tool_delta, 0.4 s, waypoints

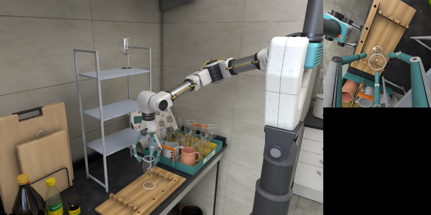R -57 581 1006, 0 100 0, -75 0 66, 73, tips 0 -43 200, 37 22 199, -37 21 199. Base. Camera 746, 0 31 95, 100 -1 0

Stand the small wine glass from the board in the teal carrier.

R499501515500500500501t500500500i499499500m500500500 B500501500
